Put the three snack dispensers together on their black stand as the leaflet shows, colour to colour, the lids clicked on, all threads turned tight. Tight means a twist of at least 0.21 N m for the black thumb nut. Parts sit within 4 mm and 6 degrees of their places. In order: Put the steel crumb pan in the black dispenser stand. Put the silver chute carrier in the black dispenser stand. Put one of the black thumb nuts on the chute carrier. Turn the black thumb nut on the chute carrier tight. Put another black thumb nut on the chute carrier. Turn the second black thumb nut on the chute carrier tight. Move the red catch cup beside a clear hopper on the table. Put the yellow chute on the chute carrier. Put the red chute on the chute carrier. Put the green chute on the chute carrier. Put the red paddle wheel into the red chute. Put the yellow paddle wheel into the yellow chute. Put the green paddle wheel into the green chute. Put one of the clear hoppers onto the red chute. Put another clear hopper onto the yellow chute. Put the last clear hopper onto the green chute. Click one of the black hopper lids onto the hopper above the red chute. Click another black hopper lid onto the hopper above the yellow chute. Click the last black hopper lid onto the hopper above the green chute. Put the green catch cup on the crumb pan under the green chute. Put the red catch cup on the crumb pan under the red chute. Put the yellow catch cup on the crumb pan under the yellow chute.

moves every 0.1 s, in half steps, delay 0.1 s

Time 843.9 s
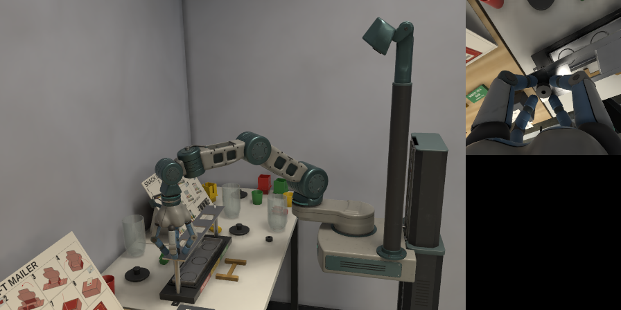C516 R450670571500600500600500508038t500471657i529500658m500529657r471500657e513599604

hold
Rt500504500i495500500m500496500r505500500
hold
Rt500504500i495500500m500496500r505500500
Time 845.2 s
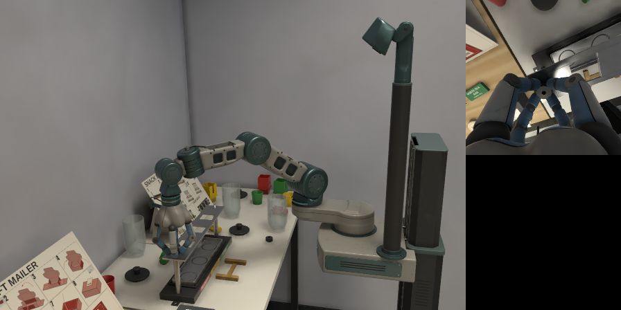C516 R450670571500600500600500507023t500480656i521500657m500521656r480500657e513598604

R500498500500604500500t500512494i477500488m500479489r522500488
R502498499500614500500t500514493i474500486m500476487r524500486
R502498499501616502500t500516492i472500484m500474485r527500484e504498499
R502498499501616502500t500517491i471500483m500473484r528500483
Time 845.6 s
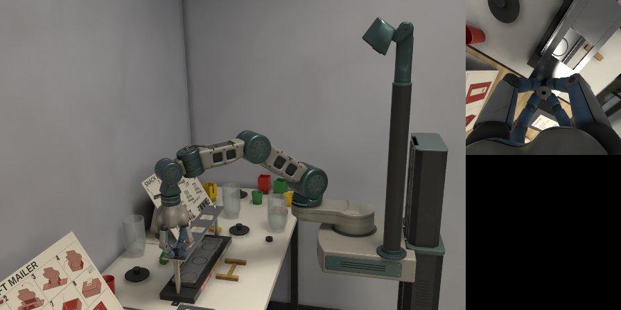C516 R450671571500600500578500437022t500480656i521500657m500521656r480500657e514597603

R502498499498616501500
R500498500498616501500
R500498500500614500500
R499498498499614498500
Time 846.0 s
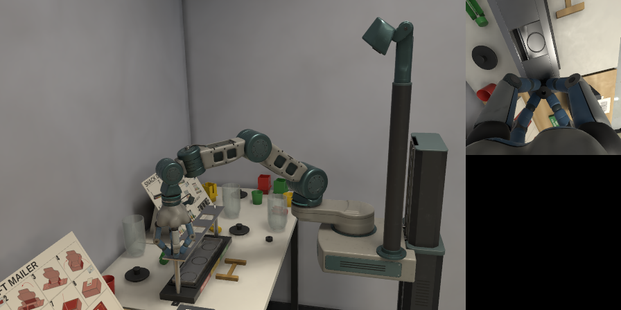C516 R450671571499600500502500400022t500480656i521500657m500521656r480500657e514596603

R499498498500616500500
R499498498500616500500
R499498498498614501500
R499498498498614501500
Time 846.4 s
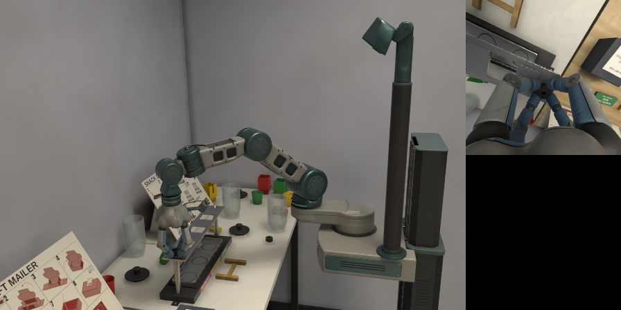C516 R450671571500600500433500426022t500480656i521500657m500521656r480500657e514595602

R499498498500616500500
R499498498500616500500
R499498498501616502500e503498497
R499498498501616502500
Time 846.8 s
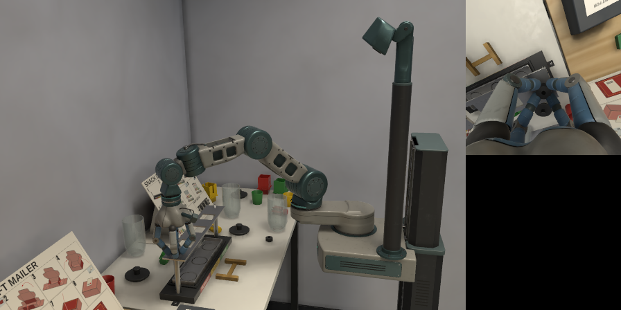C516 R450671571500600500401500513022t500480656i521500657m500521656r480500657e514593600

R498498501498614501500
R498498501498614501500
R498498501498616501500
R498498501500616500500
